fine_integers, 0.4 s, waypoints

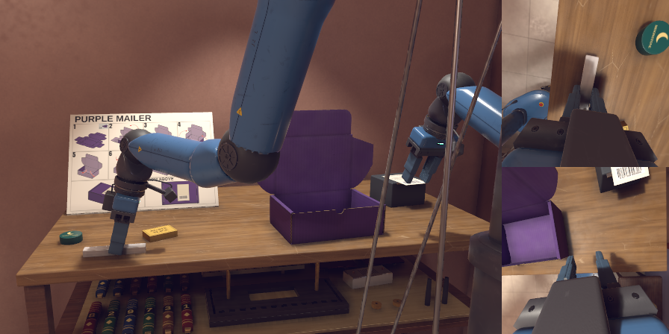R 399 -194 142, 40 5 -91, 2 -100 -5, 39. L 460 498 18, 2 26 -96, 100 -9 0, 22. Base. Camera -471 451 380, 94 -26 -21, -26 -96 0
39925,-19415,14220,-30219,-106,-6359,3928,46033,49811,1822,-21747,-19888,-2901,2162,0,0,0

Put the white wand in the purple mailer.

39912,-19439,14216,-30217,-106,-6360,3928,45985,49595,7945,-21847,-19791,-2932,1873,-2,0,1
